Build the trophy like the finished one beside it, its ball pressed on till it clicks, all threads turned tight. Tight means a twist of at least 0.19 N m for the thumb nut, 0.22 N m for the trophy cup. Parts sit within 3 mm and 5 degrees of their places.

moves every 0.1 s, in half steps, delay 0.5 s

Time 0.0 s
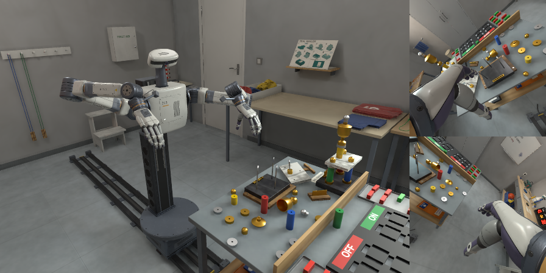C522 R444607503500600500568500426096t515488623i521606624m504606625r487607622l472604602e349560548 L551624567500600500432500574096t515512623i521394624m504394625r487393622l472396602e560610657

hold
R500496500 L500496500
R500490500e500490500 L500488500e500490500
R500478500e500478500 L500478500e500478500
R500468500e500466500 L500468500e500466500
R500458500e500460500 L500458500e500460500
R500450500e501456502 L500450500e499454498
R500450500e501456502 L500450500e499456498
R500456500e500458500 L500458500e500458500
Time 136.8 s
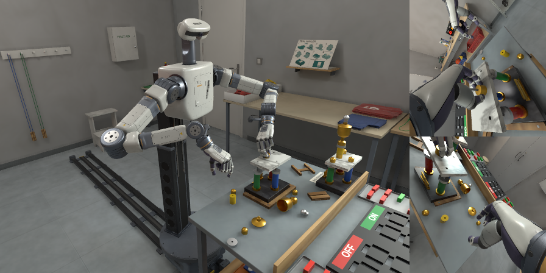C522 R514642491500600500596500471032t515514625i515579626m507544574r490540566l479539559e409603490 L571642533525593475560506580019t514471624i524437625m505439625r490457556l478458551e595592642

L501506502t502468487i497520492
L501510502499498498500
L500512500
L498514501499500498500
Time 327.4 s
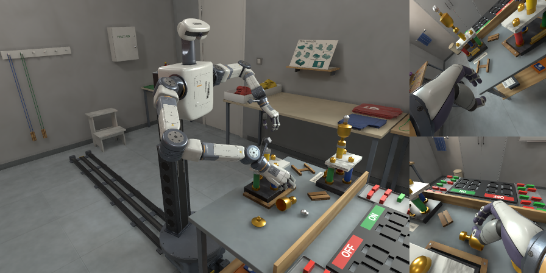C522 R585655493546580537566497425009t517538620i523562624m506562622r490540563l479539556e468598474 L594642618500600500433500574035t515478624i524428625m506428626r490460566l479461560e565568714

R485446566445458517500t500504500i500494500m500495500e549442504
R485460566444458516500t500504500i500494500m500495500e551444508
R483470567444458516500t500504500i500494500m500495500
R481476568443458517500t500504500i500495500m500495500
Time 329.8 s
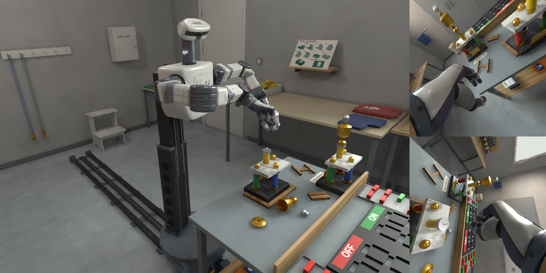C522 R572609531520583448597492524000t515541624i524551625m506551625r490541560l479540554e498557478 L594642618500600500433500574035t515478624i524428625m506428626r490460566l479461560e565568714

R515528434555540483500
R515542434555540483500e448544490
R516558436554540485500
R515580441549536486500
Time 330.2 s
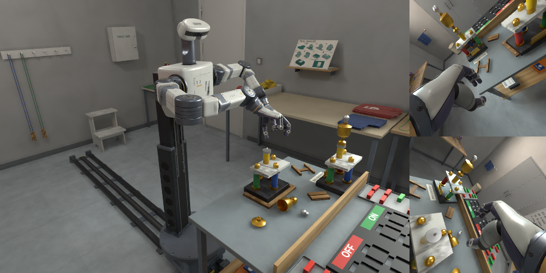C522 R577611517519597483596479484069t515505625i524588626m507589625r490540565l479539559e485565472 L594642618500600500433500574035t515478624i524428625m506428626r490460566l479461560e565569714

R513600446545534486500
R510612457535528489500
R507620468528522493500e491562517
R504622479519514494500e500560521
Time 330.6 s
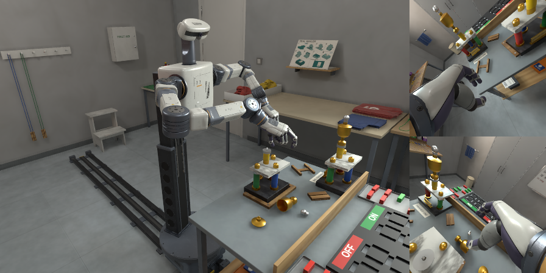C522 R581619504530594516584482449071t515504624i524590625m507590625r490540566l479539559e473575469 L594642618500600500433500574035t515478624i524428625m506428626r490460566l479461560e565569715

R504622486511510496500e503564526
R501614495506506499500e507562528
R501598497503502498500e509554527
R499576498e506542522
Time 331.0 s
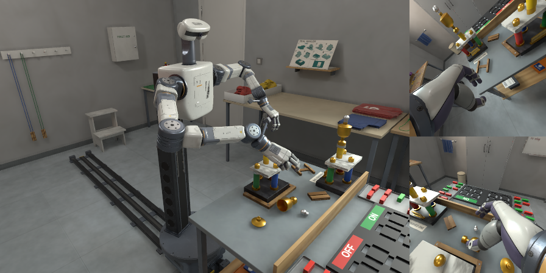C522 R584636495542584534570494429071t515504624i524590625m507590625r490540566l479539559e467588470 L594642618500600500433500574035t515478624i524428625m506428626r490460566l479461560e565569715

R500550500e504528516
R501524502
hold
hold
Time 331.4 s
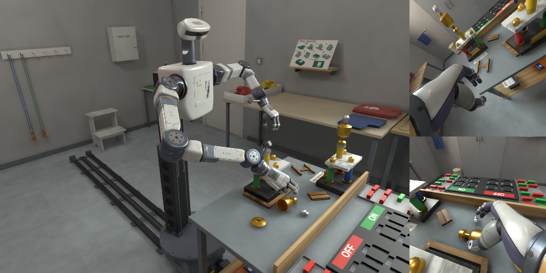C522 R585661492547579539564500423071t515504624i524590625m507590625r490540566l479539559e468601475 L594642618500600500433500574035t515478624i524428625m506428626r490460566l479461560e565568714

hold
hold
hold
R502498499
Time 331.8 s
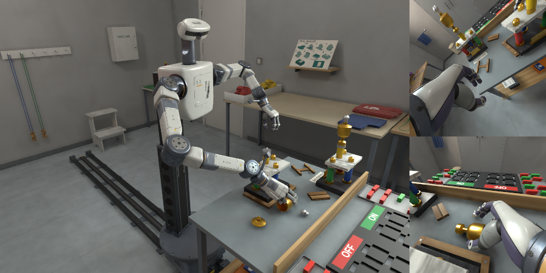C522 R585674492548578540564500423071t515504624i524590625m507590625r490540566l479539559e469608479 L594642618500600500433500574035t515478624i524428625m506428626r490460566l479461560e565568714

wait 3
R500520500
R500540500
R500546500
R500540500t500505500i500494500m500495500
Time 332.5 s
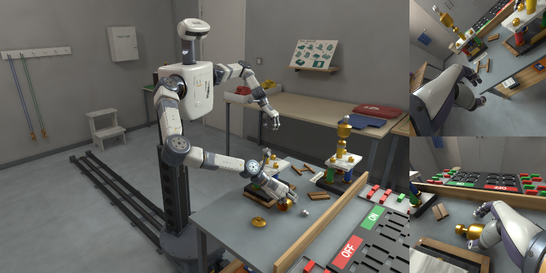C522 R585673492548578540564500423071t515504624i524590625m507590625r490540566l479539559e469608479 L594642618500600500433500574035t515478624i524428625m506428626r490460566l479461560e565568714

R500526500
R500514500t500505500i500494500m500495500
Rt500504500i500494500m500495500
Rt500504500i500494500m500495500
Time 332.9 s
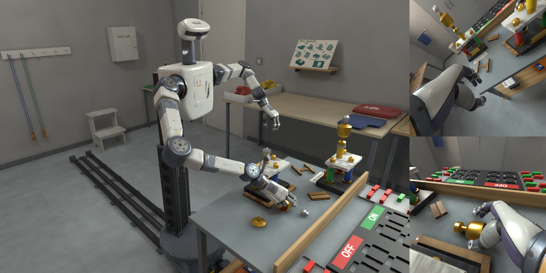C522 R585679492548578540564500423071t515504624i524590625m507590625r490540566l479539559e470610480 L594642618500600500433500574035t515478624i524428625m506428626r490460566l479461560e565568714

R500500500t500504500i500494500m500495500
Rt500504500i500495500m500495500
Rt500499500i500500501m500495500
Rt500504500i500499500m500498500
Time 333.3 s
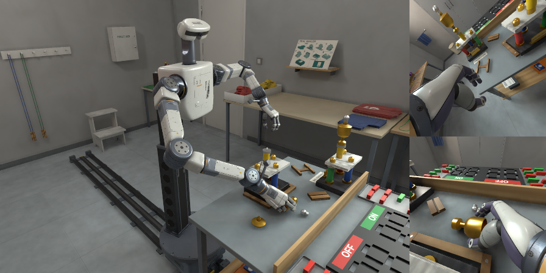C522 R585683492548578540564500423061t515508624i524584625m507585625r490540566l479539559e471613483 L594642618500600500433500574035t515478624i524428625m506428626r490460566l479461560e565568714

Rt501515499i499494500m500495499r500501498l500501499
Rt501526496i499488498m499491497r500500497l501500497
Rt501528495i499487498m499488497l501501497
Rt501528494i499485497m499486496r500500497
Rt502527495r500500497l501501498
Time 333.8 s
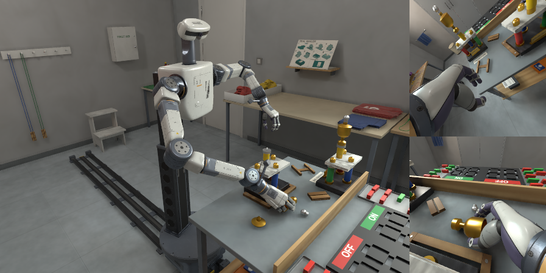C522 R585683492548578540564500423055t515509624i524579626m507579626r490540566l479539559e471613483 L594642618500600500433500574035t515478624i524428625m506428626r490460566l479461560e565568714

Rt502527495l500500498
R500502500r500500497l500500498
hold
Rm500487497r500501497l500501498
hold
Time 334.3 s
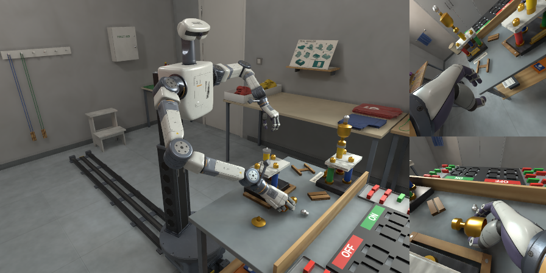C522 R585683492548578540564500423051t515513624i524578625m506579625r490540563l479539557e471613483 L594642618500600500433500574035t515478624i524428625m506428626r490460566l479461560e565568714

hold
R498478501i498486498r499501498l500501498
R498452501
R502416499e493450467
R501394502498498501500e492436461
R500380507494496501500r500502500e493432463
R496376514490492503500
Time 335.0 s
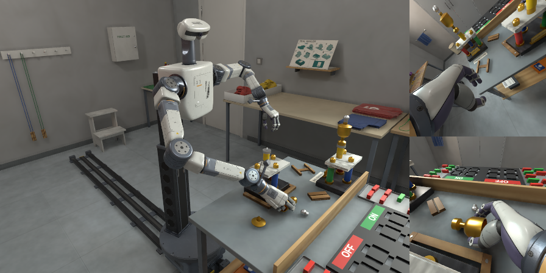C522 R585683492548578540564500423051t515512624i524578625m506578625r491541558l479541553e471613483 L594642618500600500433500574035t515478624i524428625m506428626r490460566l479461560e565568714

R496376521484486504500
R495378528476482507500
R492382539467474510500e514426480
R489386550459468512500e523422484
